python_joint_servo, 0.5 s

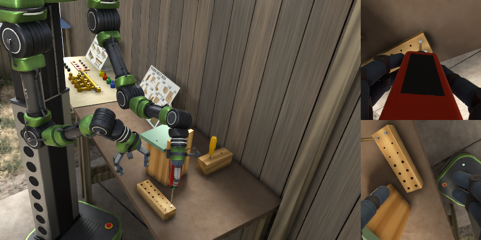R joints 4 -6 129 32 -83 146, 473 -174 1073, 13 12 -98, -77 -61 -18, 79, tips 0 -49 145, 12 48 147, -12 48 147. L joints -29 36 69 22 -71 145, 631 -131 1044, 0 0 -100, 45 -89 0, 35, tips 0 26 144, 12 -27 146, -12 -27 146. Torso joints 758. Base. Camera 889 -960 1781, -27 84 -48, 93 36 11
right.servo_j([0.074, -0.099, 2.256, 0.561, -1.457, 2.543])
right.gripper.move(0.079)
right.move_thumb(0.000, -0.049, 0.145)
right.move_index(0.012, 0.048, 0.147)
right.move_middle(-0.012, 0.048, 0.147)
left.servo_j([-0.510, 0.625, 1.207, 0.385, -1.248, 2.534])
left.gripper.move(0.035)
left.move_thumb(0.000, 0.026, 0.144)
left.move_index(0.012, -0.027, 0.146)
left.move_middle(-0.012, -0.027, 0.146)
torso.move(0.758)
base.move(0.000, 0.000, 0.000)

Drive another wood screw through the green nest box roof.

right.servo_j([0.068, -0.099, 2.256, 0.557, -1.455, 2.548])
right.gripper.move(0.080)
right.move_middle(-0.012, 0.047, 0.146)
left.servo_j([-0.506, 0.624, 1.208, 0.389, -1.249, 2.531])
left.gripper.move(0.020)
left.move_thumb(0.000, -0.011, 0.125)
left.move_index(0.012, 0.005, 0.133)
left.move_middle(-0.012, 0.005, 0.133)
